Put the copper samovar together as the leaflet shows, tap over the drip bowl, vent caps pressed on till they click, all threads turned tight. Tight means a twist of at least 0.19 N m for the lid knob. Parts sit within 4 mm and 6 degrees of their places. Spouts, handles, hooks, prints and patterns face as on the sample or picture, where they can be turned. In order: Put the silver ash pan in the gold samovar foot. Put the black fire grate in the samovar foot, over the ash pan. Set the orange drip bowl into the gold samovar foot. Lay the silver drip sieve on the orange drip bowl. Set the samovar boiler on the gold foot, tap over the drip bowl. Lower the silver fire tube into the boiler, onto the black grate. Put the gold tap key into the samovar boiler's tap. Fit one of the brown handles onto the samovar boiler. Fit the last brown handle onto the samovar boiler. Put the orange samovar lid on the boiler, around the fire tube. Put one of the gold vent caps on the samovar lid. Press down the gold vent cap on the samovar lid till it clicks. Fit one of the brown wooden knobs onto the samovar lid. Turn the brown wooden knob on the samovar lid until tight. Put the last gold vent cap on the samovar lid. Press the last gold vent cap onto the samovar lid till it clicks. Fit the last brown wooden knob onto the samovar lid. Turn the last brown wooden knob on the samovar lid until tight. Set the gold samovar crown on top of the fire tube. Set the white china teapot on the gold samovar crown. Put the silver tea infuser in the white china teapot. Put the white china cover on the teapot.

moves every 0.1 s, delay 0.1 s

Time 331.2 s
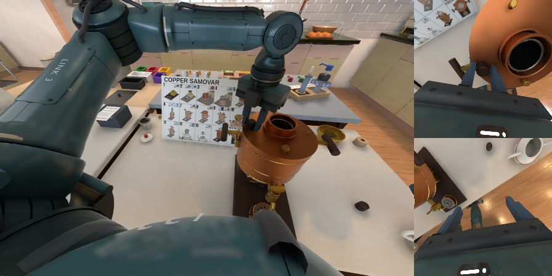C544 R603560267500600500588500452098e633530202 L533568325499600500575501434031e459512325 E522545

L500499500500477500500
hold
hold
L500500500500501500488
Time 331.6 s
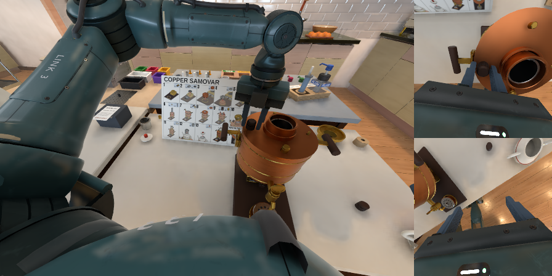C544 R603560267500600500588500452098e633530202 L533568325499600500592501460031e459510324 E522545

hold
hold
hold
L500500500500512500500
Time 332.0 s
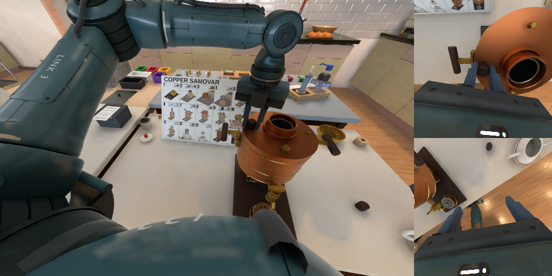C544 R603560267500600500588500452098e633530202 L533568325499600500592501460024e459510324 E522545

L500500500500534500500
L500500500500551500500e500507503
L500500500500556501500
L500500500500556501500
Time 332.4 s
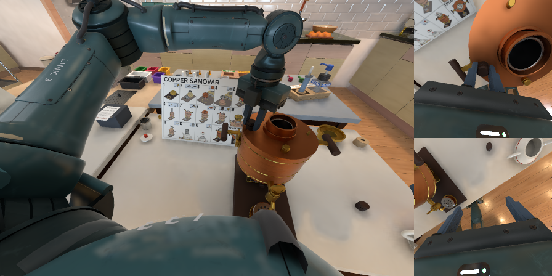C544 R603560267500600500588500452098e633530202 L533568325499600500550501413024e458513325 E522545

L500500500500556501500e500509503
L500500500500557501500
L500500500500558501500e501507502
L500500500499557501500
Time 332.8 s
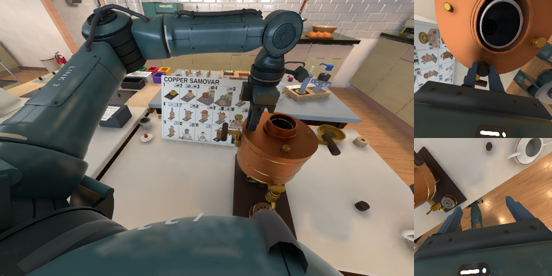C544 R603560267500600500588500452098e633530202 L533568325499600500480500402024e459517326 E522545

L500500500499557501500
L500500500499557501500e501507502
L500500500499557501500
L500500500499557501500
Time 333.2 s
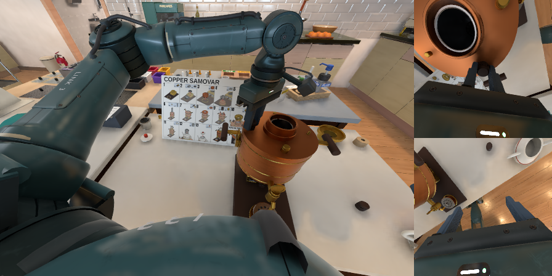C544 R603560267500600500588500452098e633530202 L534568325499600500414499449024e459520327 E522545

L500500500499557501500e501505501
L500500500500557501500
L500500500500557501500
L500500500500557501500
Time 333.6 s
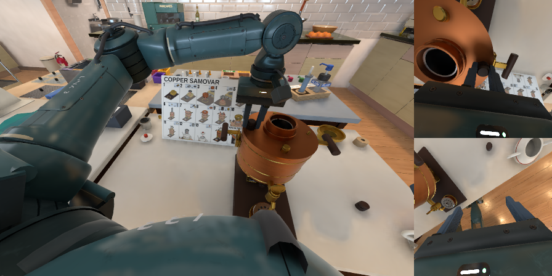C544 R603560267500600500588500452098e633530202 L534568325499600500408499540024e459524328 E522545

L500500500500557501500e501505501
L500500500499557501500
L500500500500557501500e502502500
L500500500500544501500
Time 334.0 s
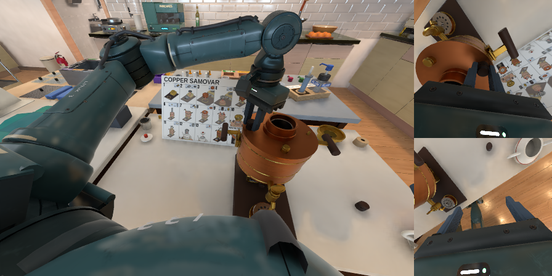C544 R603560267500600500588500452098e633530202 L534568325499600500468500595024e460526328 E522545

L500500500500522501500
hold
L500500500500501500500
hold
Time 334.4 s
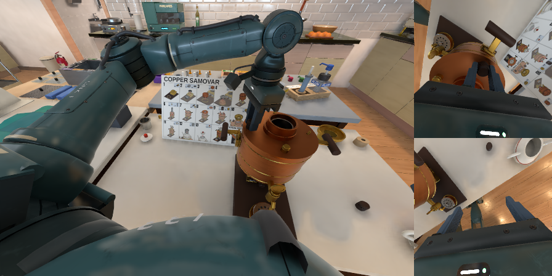C544 R603560267500600500588500452098e633530202 L533568325499600500487500599024e460526328 E522545

hold
L500500500500500500510
L500500500500500500506
hold
hold
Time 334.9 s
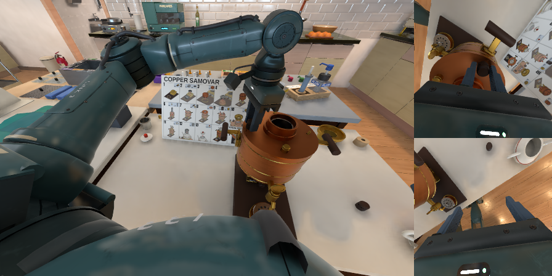C544 R603560267500600500588500452098e633530202 L533568325499600500487500599030e460526328 E522545

L500500500500488500500
L500500500500466500500
L500500500501450500500
L500500500501445500500e498493499
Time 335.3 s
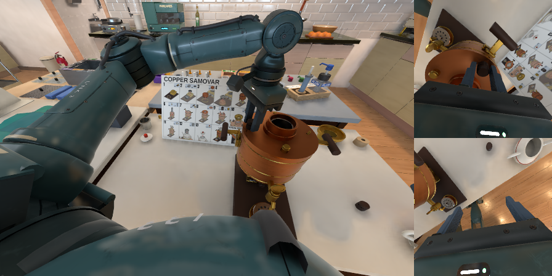C544 R603560267500600500588500452098e633530202 L533568325499600500465500594030e460526328 E522545

L500500500501445499500
L499500500500444499500
L500500500500444500500e499492498
L500500500500445500500
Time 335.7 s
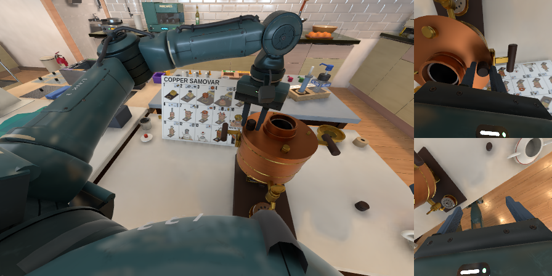C544 R603560267500600500588500452098e633530202 L533568325499600500408499539030e459524328 E522545

L500499500501445500500
L500500500501445499500e499492498
L500500500500444499500
L500500500500444500500
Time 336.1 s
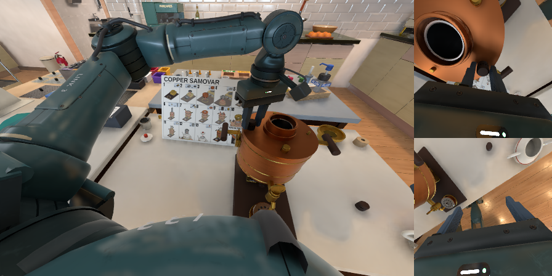C544 R603560267500600500588500452098e633530202 L533568325499600500408499460030e459521327 E522545

L500500500500444500500e500492498
L500500500501444500500
L500500500501445499500
L500500500500445499500e499491497
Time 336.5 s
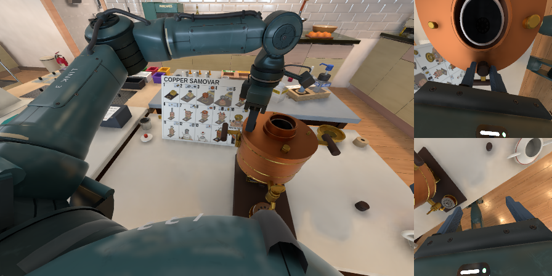C544 R603560267500600500588500452098e633530202 L533568325498600500476500403030e459517326 E522545

L500500500500445500500
L500499500500444500500
L500500500500444499500e500490496
L500500500501445499500
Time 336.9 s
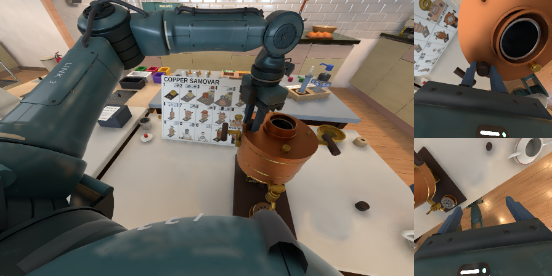C544 R603560267500600500588500452098e633530202 L533568325498600500546501411030e459514325 E522545

L500500500501444500500
L500500500500444500500e501489496
L500500500500444499500
L500500500500444499500
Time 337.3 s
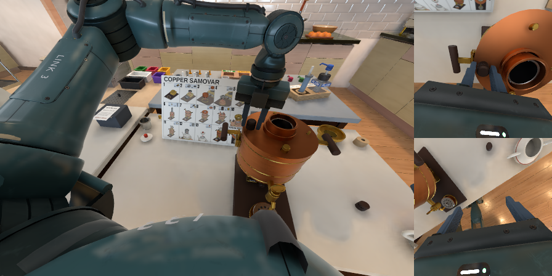C544 R603560267500600500588500452098e633530202 L533568325498600500598502482030e459508323 E522545

L500500500500444500500e501489494
L500499500501444500500
L500500500501445500500
L500500500500445499500e502487492
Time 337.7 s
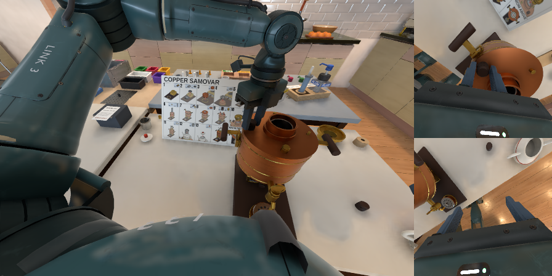C544 R603560267500600500588500452098e633530202 L533568325498600500586501552030e459505321 E522545

L500500500500457499500
L500499500501478500500
L500500500
hold
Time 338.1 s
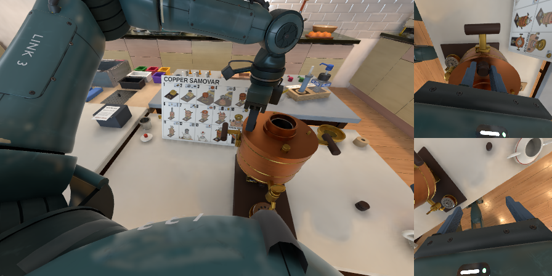C544 R603560267500600500588500452098e633530202 L533568325499600500542500591030e460500319 E522545

L500500500500500500480
hold
hold
hold
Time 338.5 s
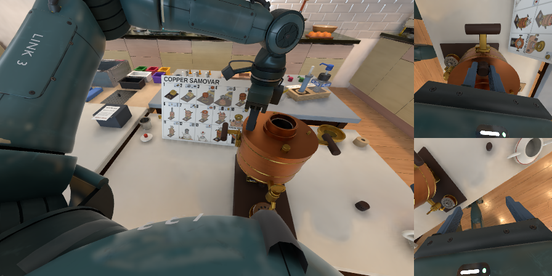C544 R603560267500600500588500452098e633530202 L533568325498600500541500591024e460500318 E522545

L500500500500512500500
L500500500499534500500
L500500500499549500500e498511507
L500500500499553500500
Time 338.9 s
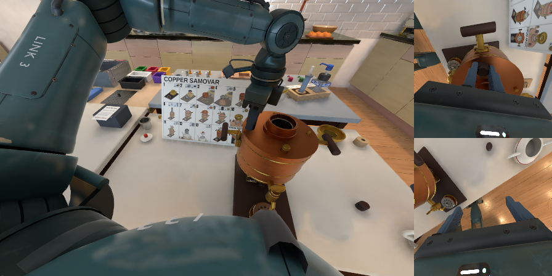C544 R603560267500600500588500452098e633530202 L533568325499600500561500580024e459502320 E522545

L500500500499554501500
L500500500499554501500e500511506
L500500500499555501500
L500500500500554501500
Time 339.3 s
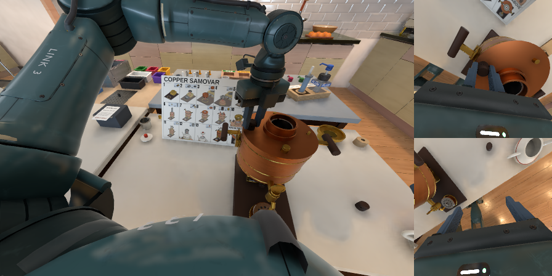C544 R603560267500600500588500452098e633530202 L533568325499600500599501513024e459507322 E522545

L500500500500554501500e501510504
L500500500500554501500
L499500500500547501500
L499500499500534501500
